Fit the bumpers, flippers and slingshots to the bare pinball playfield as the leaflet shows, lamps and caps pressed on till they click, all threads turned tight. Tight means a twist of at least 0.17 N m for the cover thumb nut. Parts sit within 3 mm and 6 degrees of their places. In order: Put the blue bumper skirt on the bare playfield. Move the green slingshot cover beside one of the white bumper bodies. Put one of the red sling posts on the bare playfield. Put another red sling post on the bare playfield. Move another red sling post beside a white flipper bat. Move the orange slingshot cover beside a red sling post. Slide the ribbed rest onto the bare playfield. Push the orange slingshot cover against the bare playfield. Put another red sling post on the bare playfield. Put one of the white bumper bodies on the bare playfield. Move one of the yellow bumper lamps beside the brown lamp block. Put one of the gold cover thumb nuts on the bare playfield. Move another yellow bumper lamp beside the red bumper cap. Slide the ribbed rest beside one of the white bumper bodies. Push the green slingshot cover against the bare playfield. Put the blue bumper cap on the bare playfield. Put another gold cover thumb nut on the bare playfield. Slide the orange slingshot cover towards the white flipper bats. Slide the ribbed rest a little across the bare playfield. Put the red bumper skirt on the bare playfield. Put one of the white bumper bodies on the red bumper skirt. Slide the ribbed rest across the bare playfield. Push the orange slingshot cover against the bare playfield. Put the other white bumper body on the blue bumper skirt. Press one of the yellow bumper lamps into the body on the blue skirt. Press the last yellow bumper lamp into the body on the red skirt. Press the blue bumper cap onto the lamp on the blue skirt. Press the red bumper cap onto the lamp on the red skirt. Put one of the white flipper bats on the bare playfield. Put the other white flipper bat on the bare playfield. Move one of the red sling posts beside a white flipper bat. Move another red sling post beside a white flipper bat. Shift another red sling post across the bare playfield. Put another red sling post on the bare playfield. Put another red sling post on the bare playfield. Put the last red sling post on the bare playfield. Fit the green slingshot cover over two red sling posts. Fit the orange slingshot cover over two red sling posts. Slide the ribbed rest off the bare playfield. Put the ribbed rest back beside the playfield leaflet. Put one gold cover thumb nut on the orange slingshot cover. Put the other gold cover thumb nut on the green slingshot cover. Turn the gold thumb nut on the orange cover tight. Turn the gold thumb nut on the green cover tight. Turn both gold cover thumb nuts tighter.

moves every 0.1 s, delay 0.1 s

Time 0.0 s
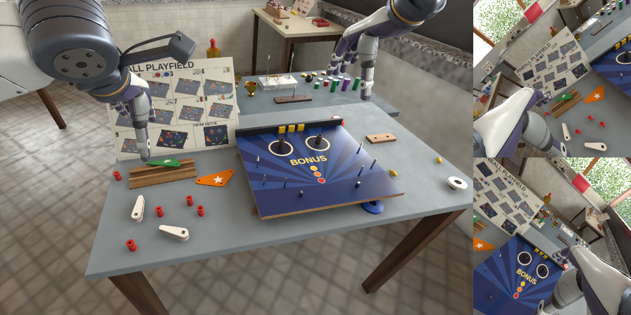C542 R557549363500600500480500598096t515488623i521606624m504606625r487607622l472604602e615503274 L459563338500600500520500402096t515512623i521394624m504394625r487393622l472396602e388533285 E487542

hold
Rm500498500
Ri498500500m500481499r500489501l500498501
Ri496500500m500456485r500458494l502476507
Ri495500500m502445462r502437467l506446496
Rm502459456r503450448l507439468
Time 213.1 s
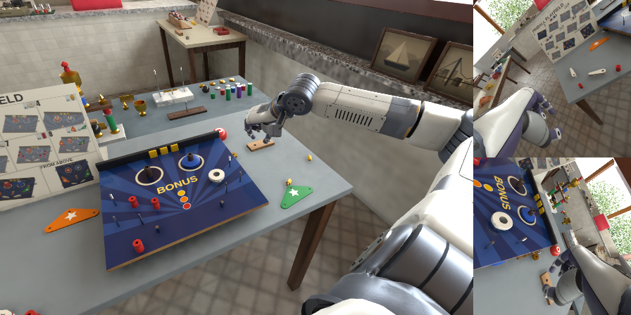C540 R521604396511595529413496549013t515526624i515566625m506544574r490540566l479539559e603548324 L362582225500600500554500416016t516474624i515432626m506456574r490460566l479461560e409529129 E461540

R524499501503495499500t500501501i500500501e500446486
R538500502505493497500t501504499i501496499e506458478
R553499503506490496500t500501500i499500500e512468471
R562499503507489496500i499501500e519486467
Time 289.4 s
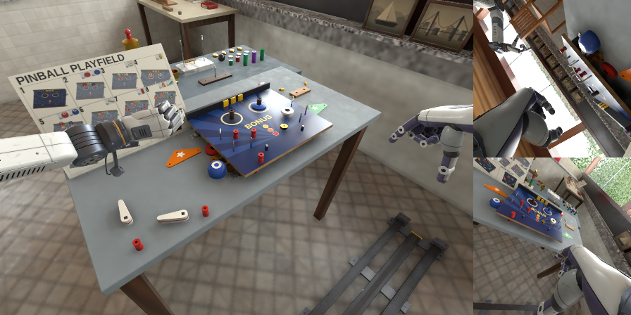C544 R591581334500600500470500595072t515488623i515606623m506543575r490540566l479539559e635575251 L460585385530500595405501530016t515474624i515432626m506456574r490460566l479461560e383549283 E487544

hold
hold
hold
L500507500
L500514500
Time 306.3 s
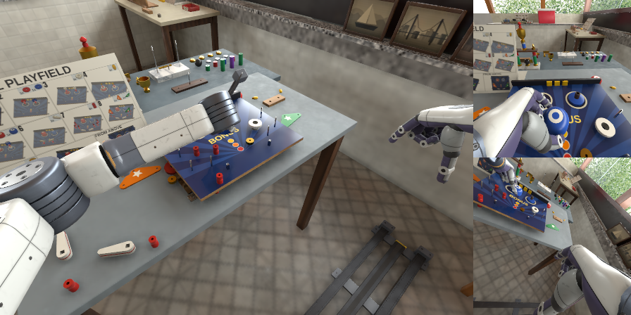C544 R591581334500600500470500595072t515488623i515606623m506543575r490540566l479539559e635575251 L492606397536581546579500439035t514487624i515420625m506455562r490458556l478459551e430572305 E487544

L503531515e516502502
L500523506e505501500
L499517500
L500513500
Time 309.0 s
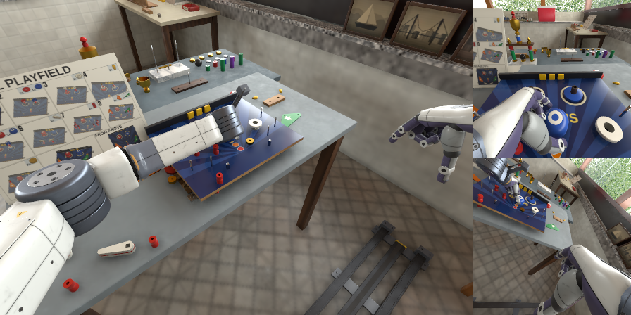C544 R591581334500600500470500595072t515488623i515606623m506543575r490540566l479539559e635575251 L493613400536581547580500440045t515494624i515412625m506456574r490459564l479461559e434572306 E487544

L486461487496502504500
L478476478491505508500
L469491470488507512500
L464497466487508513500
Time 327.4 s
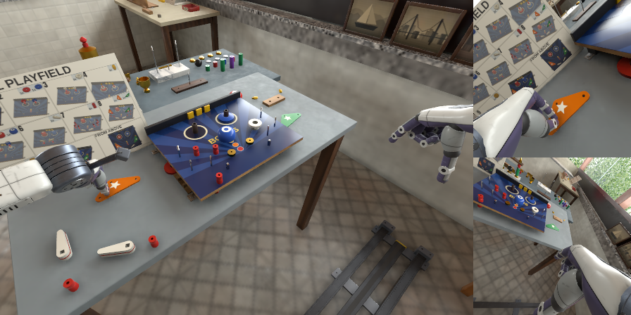C544 R591581334500600500470500595072t515488623i515606623m506543575r490540566l479539559e635575251 L408628350500600501549501413000t514457624i517448625m507455563r490457556l478458551e368567263 E487544

L483505485499499500500
L483505485
L483505485499499500500
L483505485499499500500
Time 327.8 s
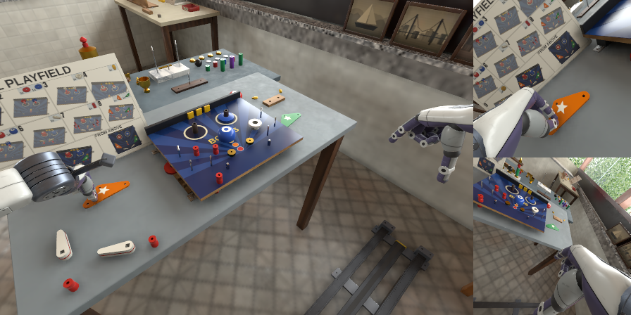C544 R591581334500600500470500595072t515488623i515606623m506543575r490540566l479539559e635575251 L402628346500600501550501413000t514457624i517448625m507455563r490457556l478458551e365566256 E487544

L483505485
L483505485498498500500
L483505486
L484505487
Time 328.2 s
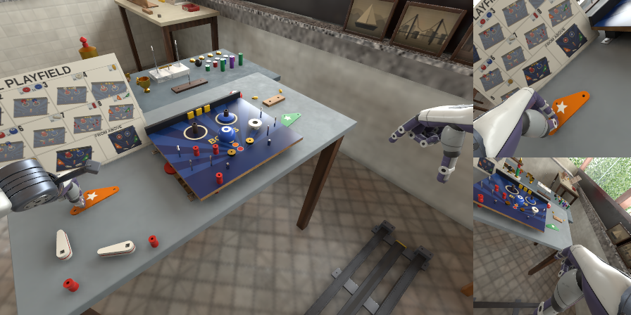C544 R591581334500600500470500595072t515488623i515606623m506543575r490540566l479539559e635575251 L396628340500600500552500414000t514457624i517448625m507455563r490457556l478458551e363565250 E487544

L486505488e495496485
L491505492e497496491
L495504496
L498498498
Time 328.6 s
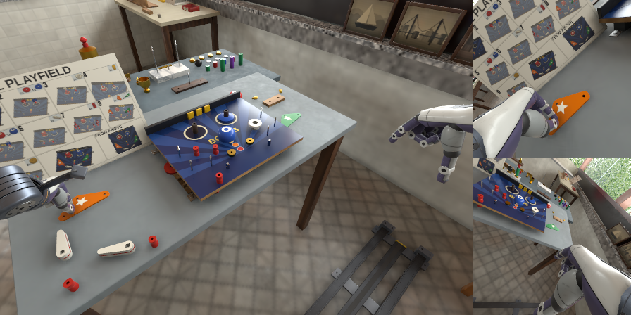C544 R591581334500600500470500595072t515488623i515606623m506543575r490540566l479539559e635576251 L392628337500600500552500415000t514457624i517448625m507455563r490457556l478458551e361564246 E487544

L499491499
L499484500
L500481500m500500499
L500487500
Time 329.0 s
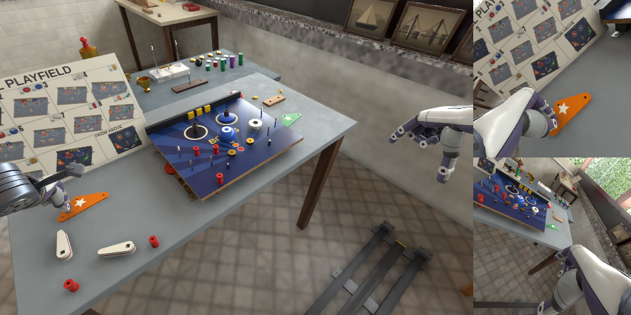C544 R591581334500600500470500595072t515488623i515606623m506543575r490540566l479539559e635576251 L392625337500600500552499415000t514457624i517448625m507455563r490457556l478458551e361562245 E487544

L500494500
hold
hold
hold
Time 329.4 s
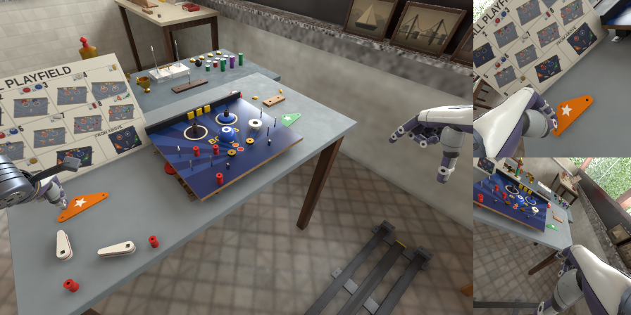C544 R591581334500600500470500595072t515488623i515606623m506543575r490540566l479539559e635576251 L392622337500600500552499415000t514457624i517448625m507455562r490457556l478458551e361562245 E487544

Lt501495498i501504499m500499498r500499498l500500498
Lt501497499i501502500m500500501r500500501l501501500
Lt501498498m500501503r500501502l501501502
Li501503499m500501505r500501504l501501503
Lt501497499r500501502
L501494500t501502500i500497500m500500503r500500502l500500502
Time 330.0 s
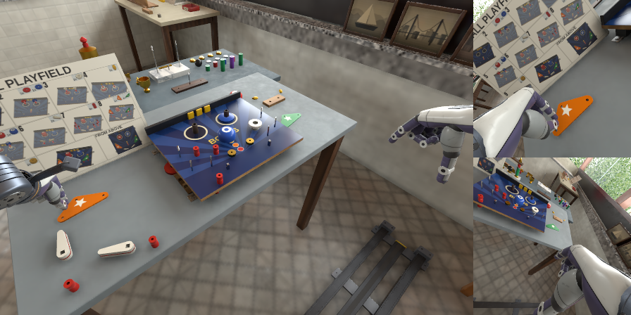C544 R591581334500600500470500595072t515488623i515606623m506543575r490540566l479539559e635576251 L392622337500600500552499415000t514459623i517447626m507456566r490458559l478459553e361562245 E487544

L502487501t500516501i498485501m500501505r500500503l501502503
L508478503501499499500t501525501i498475501m499500506r500499504l501502504
L517474505502499497500t500525500i498477499m499500506r500502506
L524478507505499493500i499486499m500500502r500502504l500501502
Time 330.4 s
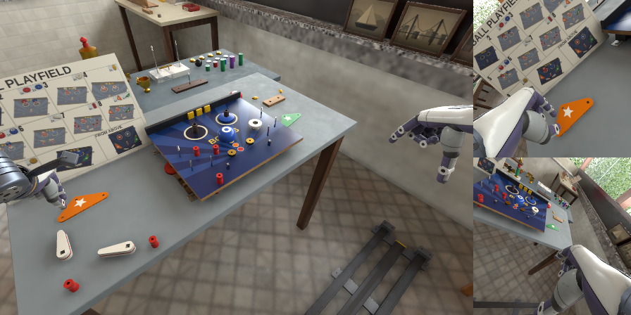C544 R591581334500600500470500595072t515488623i515606623m506543575r490540566l479539559e635576251 L395615338502600501553500415025t515480625i515425626m506456573r490458563l479461557e361560246 E487544

L528488508509499488500t500506499m500500502l500500502e500497501
L534497509511498485500i500499500r500500501e501504502
L539500510511498484500m500500501e502507505
L544502512511498484500l500500501e504512510
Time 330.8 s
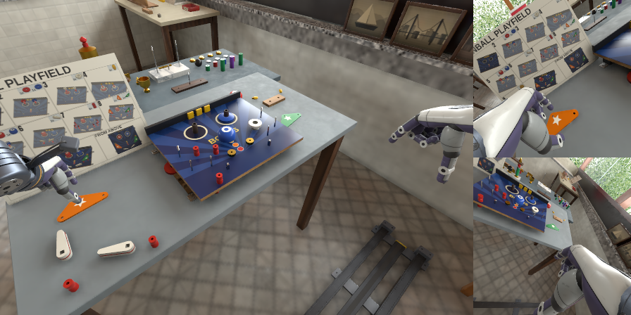C544 R591581334500600500470500595072t515488623i515606623m506543575r490540566l479539559e635575251 L407611341517598512554501416034t515486624i515420626m506456574r490460566l479461559e362561248 E487544

L544501513512498484500t500499501i500501500e504511510
L545502512512498483500
L545501512512498483500
L545502512511498484500
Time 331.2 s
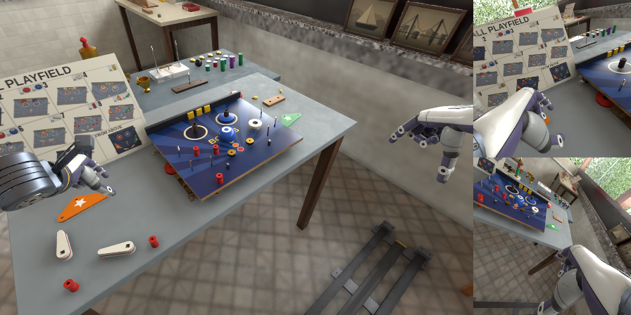C544 R591581334500600500470500595072t515488623i515606623m506543575r490540566l479539559e635576251 L427612347540587529557501418032t515486625i515421626m506456574r490460566l479461559e364567253 E487544

L545502512511498484500
L545502512511498484500e513525517
L544503512512498484500e515526517
L537509510510498486500
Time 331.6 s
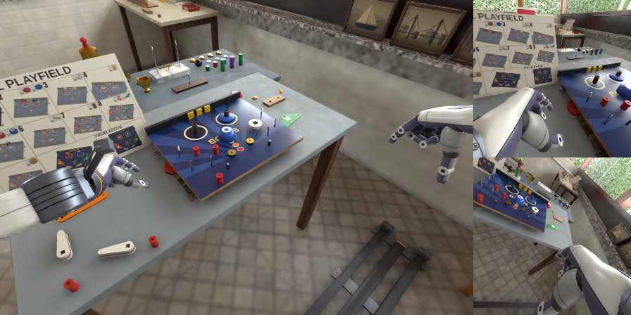C544 R591581334500600500470500595072t515488623i515606623m506543575r490540566l479539559e635576251 L443612351554574540559500419032t515485625i515421626m506456574r490460566l479461559e369576259 E487544

L527518508507498490500
L515522504504499494500
L507521502
L501514500
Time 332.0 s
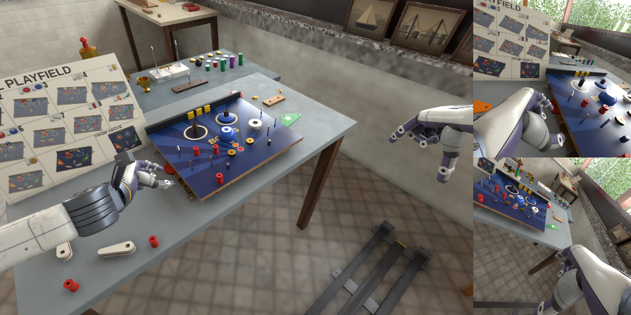C544 R591581334500600500470500595072t515488623i515606623m506543575r490540566l479539559e635575251 L453619354562563547561500421032t515485625i515421626m506456574r490460566l479461560e373585261 E487544

hold
hold
hold
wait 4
L503504503
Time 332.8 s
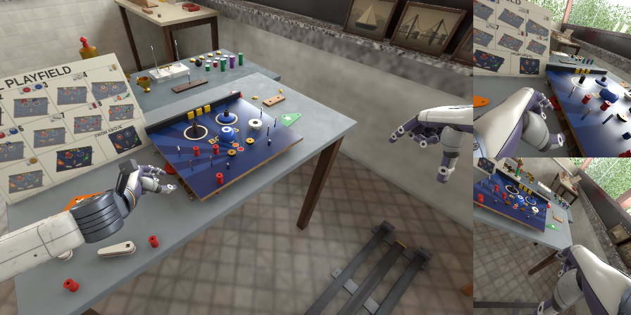C544 R591581334500600500470500595072t515488623i515606623m506543575r490540566l479539559e635576251 L453621354562563547561500421032t515485625i515421626m506456574r490460566l479461560e374586261 E487544

L506509506
L511514509500499501500
L514517511e513510514
L514515511
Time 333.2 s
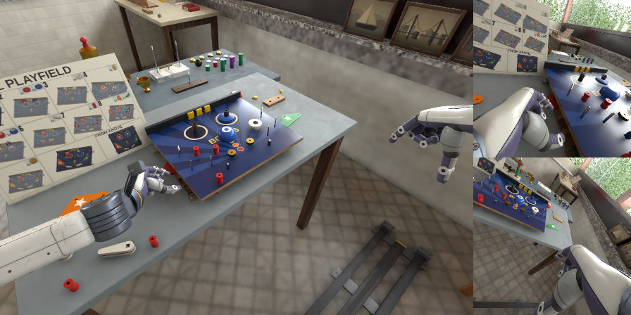C544 R591581334500600500470500595072t515488623i515606623m506543575r490540566l479539559e635576251 L457625357561563548561500421032t515485625i515421626m506456574r490460566l479461560e378590264 E487544

L511512509
L509507507
L507505505
hold
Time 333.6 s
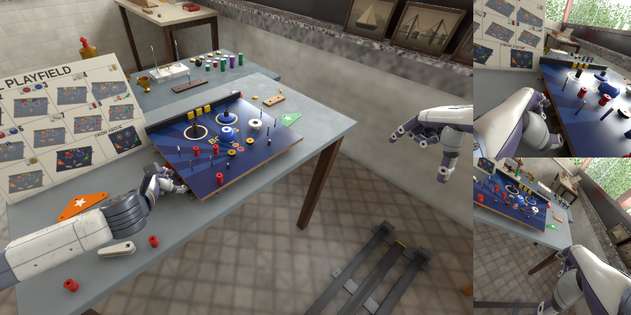C544 R591581334500600500470500595072t515488623i515606623m506543575r490540566l479539559e635575251 L461628360561563548561500421032t516485625i515421626m506456574r490460566l479461560e381592268 E487544

hold
hold
Lt498497500i500504500
Lt498495500i499505500
hold
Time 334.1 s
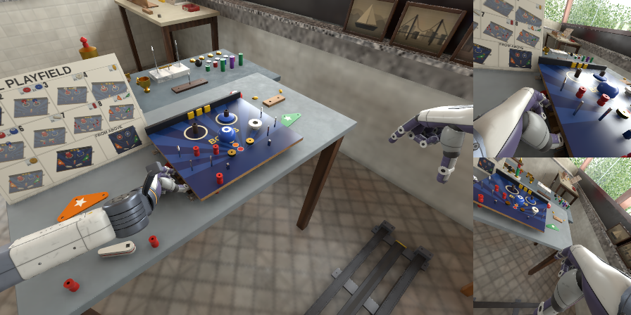C544 R591581334500600500470500595072t515488623i515606623m506543575r490540566l479539559e635576251 L461628361561563548561501421029t516483625i515423626m506456574r490460566l479461560e382592268 E487544

Lt499495500i500506500
Lt499495500i500506500
L500503500t499499499i500507499
Li499507499
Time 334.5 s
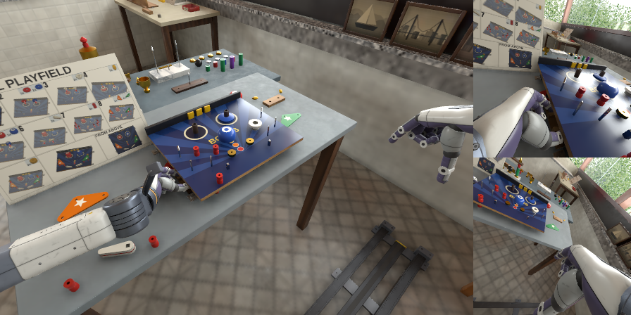C544 R591581334500600500470500595072t515488623i515606623m506543575r490540566l479539559e635576251 L461628361561563548561501421025t517482625i516428626m506456574r490460566l479461560e382592268 E487544

hold
Lt499493499i500506499
Lt500483497i502513497m500500497r500500497l501499498
Lt501475495i503521494
Lt501476494i503522493m500500497r500500497l501500497
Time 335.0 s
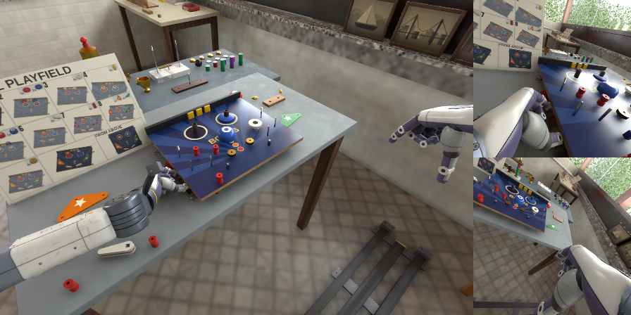C544 R591581334500600500470500595072t515488623i515606623m506543575r490540566l479539559e635576251 L461628361561563548561501421022t517480624i516430625m506456572r490460564l479461558e382593268 E487544

Lm500500497r500500497l501500497
Lt500477494i502523493m500500497r500500497
Lm500500497r500500497l500500498
Lm500500497r500500497l500500498
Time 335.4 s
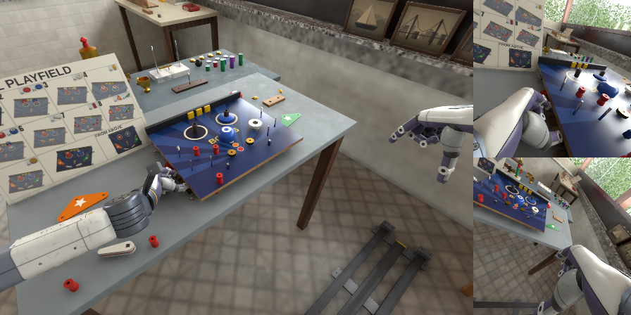C544 R591581334500600500470500595072t515488623i515606623m506543575r490540566l479539559e635576251 L461628361561563548561501421021t517479624i515430625m506456569r490460561l479461555e382592268 E487544

hold
Lt501477494m500500497r500499497l500499498
L495502500499499500500
L490502500499498500500m500500497
L485502500499497500500m500499498r499499499l500499499
